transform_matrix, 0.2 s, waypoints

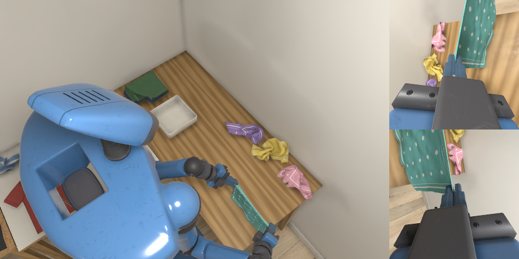R 373 -381 1052, 74 35 -57, 61 -2 79, 6. L 381 -146 1054, 58 -49 -66, -74 3 -67, 2. Base. Camera -26 -515 2378, 28 44 -85, 80 -60 -5
right matrix: -0.266 0.613 0.744 0.373 0.936 -0.021 0.352 -0.381 0.231 0.789 -0.568 1.052; gripper: 0.006
left matrix: -0.346 -0.741 0.575 0.381 -0.873 0.029 -0.487 -0.146 0.344 -0.671 -0.657 1.054; gripper: 0.002
base: 0.000 0.000 0.000

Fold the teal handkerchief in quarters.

right matrix: -0.260 0.635 0.728 0.391 0.936 -0.020 0.352 -0.382 0.238 0.772 -0.589 1.044; gripper: 0.000
left matrix: -0.346 -0.741 0.576 0.400 -0.874 0.030 -0.486 -0.146 0.342 -0.671 -0.658 1.046; gripper: 0.000
